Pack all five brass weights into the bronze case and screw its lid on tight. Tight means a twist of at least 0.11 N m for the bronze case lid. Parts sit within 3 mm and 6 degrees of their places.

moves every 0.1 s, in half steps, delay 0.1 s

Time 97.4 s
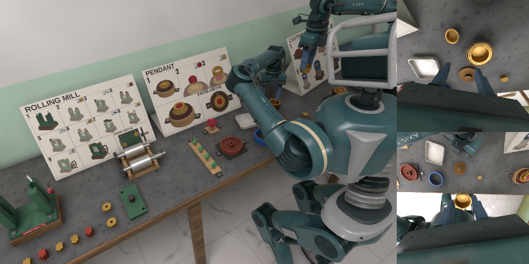C542 R595612464499600500571500570039e669569475 L572669491500599483600501500056e528609440

R488576550 L417498428
R485586555 L417498426e427490424
R487586556 L417496426
R487588556e487528533 L417496426
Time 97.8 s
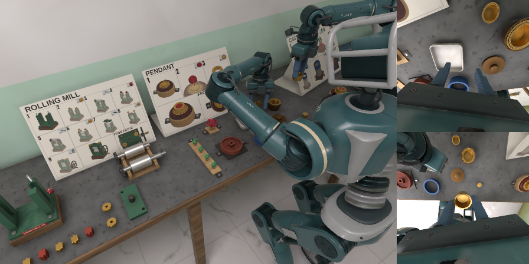C542 R592629475500600500572500570039e667575484 L553668474500599483600501500056e507606421

R486588558e484528530 L416498428
R485588555 L418498429
R485586555 L423498433
R485584555 L440498448
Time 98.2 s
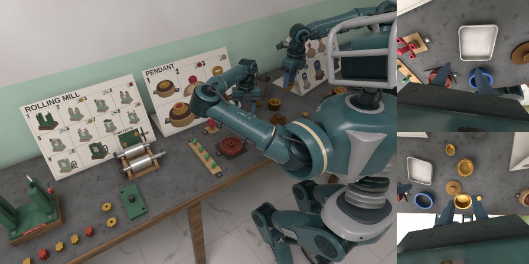C542 R589648486500600500572500570039e663582491 L536667459500599483600500500056e496608402

R486578553 L458498463
R490562541 L478498481
R494542528500500500500
R498520514
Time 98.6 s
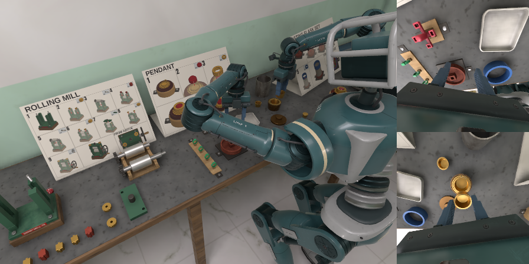C542 R587662495500600500572501570039e660588496 L528667452500598483600500500056e493610396

hold
R500500500
hold
hold
R489512504
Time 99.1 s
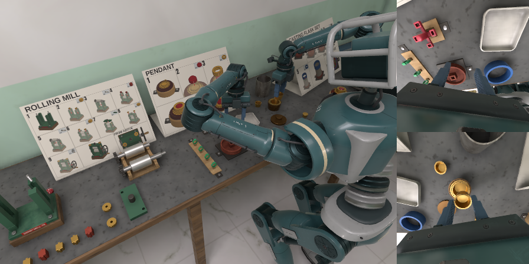C542 R586665497500600500572500570039e659589497 L528667452499598482600501500056e493610396

R480526506
R482540505
R492542503
R500536500e488508503
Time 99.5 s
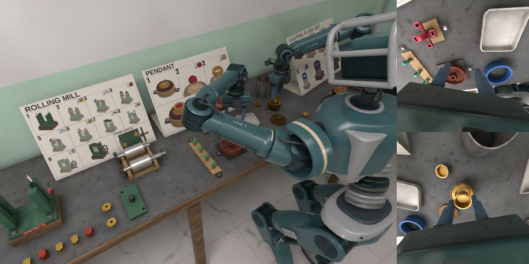C542 R583669498500600500572500570039e656592498 L528667452499598482600501500056e493610396

R500526500
R500514500
R500506500
hold
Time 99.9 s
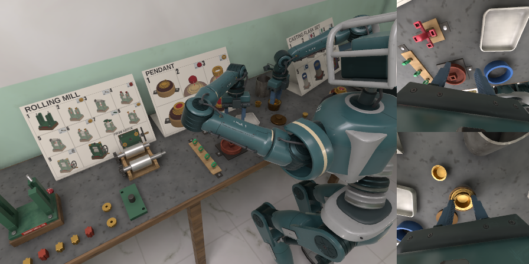C542 R583675498500600500572500570039e654593499 L528667452499598482600501500056e493610396

hold
hold
hold
R500500500501500498510
R500500500501500498509
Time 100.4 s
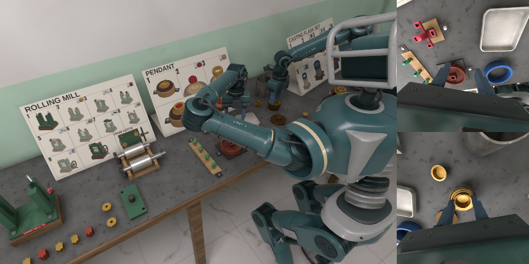C542 R583676498500600500572500570040e654593499 L528667452499598482600501500056e493610396

R500500500500500500500
hold
R500496500
R497482501
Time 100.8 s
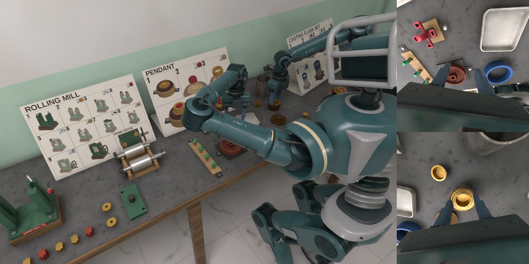C542 R583675498500600500572500570048e654593499 L528667452499598482600501500056e493610396

R488466503
R458466514
R428480522
R416502525501500498500
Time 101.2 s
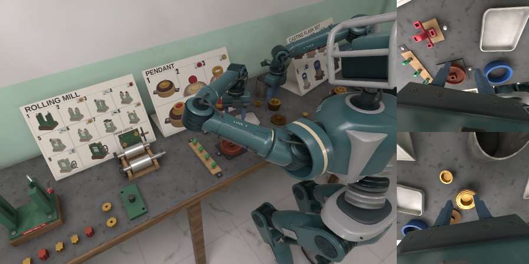C542 R577669500500600500572500570048e652592498 L529667452499598482600501500056e493610396

R421518523
R449530516
R479534508
R497524503 L500500500
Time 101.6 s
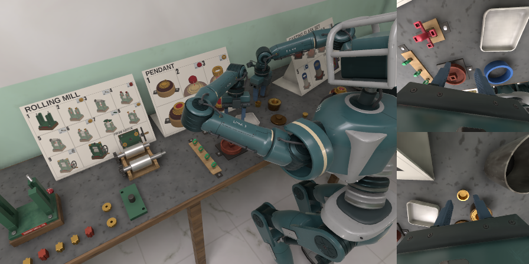C542 R564674504501600500572500570048e637598497 L528667452499598482600501500056e493610396

hold
hold
R500500500
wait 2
R500510500
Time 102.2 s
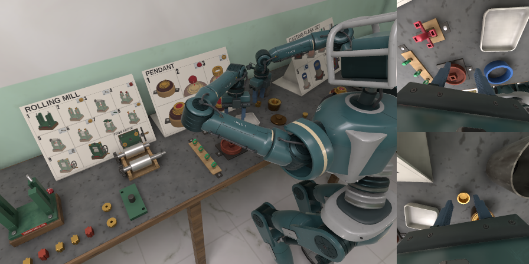C542 R564676504500600500572500570048e636600497 L528667452499598482600501500056e493610396

R503520499
R503526499
R503522499
R501514498
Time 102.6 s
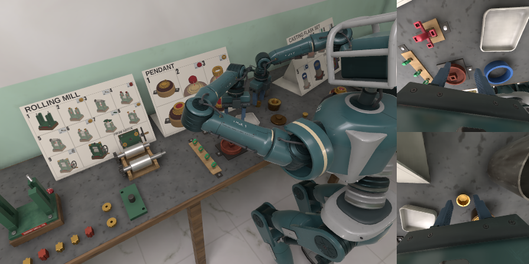C542 R564680504500600500572500570048e636601498 L528667452499598482600501500056e493610396

hold
hold
R500500500500500500460
R500500500500500500460
R500500500500500500460
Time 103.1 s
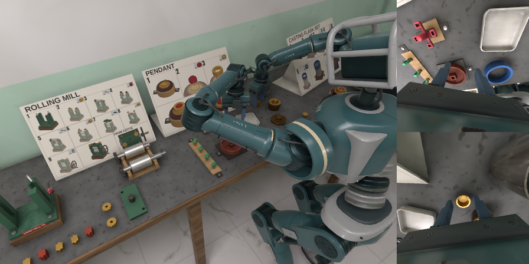C542 R564681504500600500572500570040e635602498 L528667452499598482600501500056e493610396

R500500500500500500465
hold
hold
R500496500
R500476500
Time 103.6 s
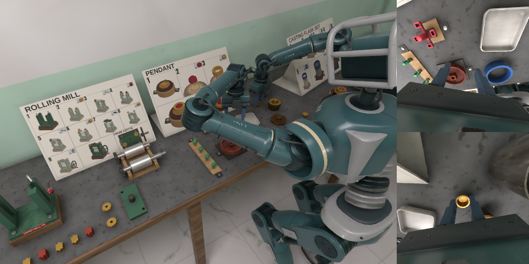C542 R564681504500600500572500570031e635602498 L528667452499598482600501500056e493610396

R503450499
R519428493e529460489
R541424484e550450488
R570448473e575454495
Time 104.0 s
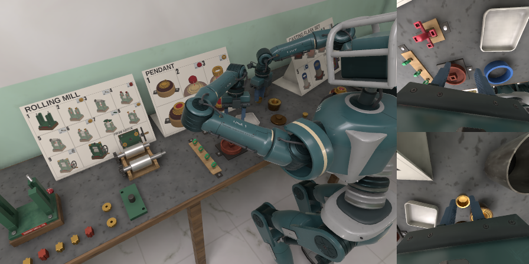C542 R567670503500600500572500570031e641594496 L528667452499598482600501500056e493610396

R590482467e588466501
R582500470e577476500
R559502477
R531500486
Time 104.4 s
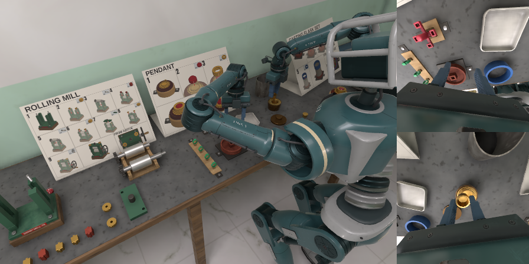C542 R582666498500600501572500570031e654590496 L528667452499598482600501500056e493610396

hold
hold
hold
hold
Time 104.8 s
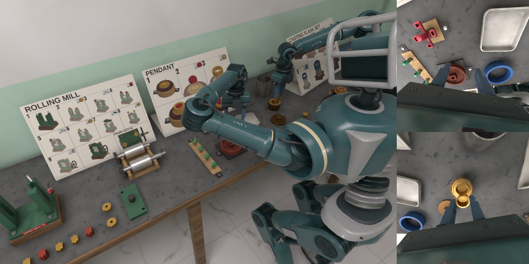C542 R585666496500600500572499570031e657589496 L528667452499598482600501500056e493610396

R493512510
R485524517
R486536516
R494538508
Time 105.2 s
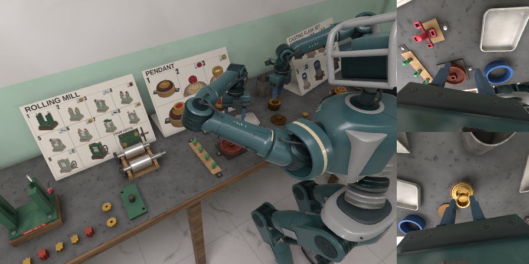C542 R583670498501600500572500570031e655591497 L528667452499598482600501500056e493610396

R499534502
R500526500
R500514500
hold
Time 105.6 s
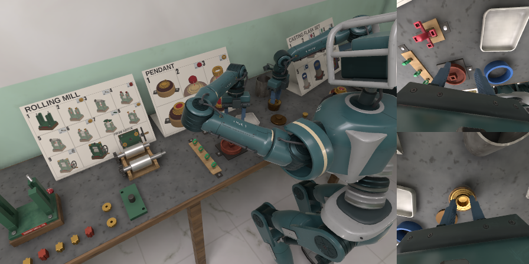C542 R583675499501600500572499570031e654593499 L528667452499598482600501500056e493610396

R500500500
hold
hold
R500500500499500502510
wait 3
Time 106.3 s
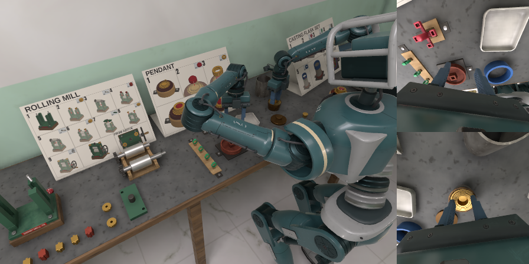C542 R583676499500600500572500570040e654594499 L528667452499598482600501500056e493610396

R503488499
R509468495500504500500
R529460480500510500500
R563472459500516500500
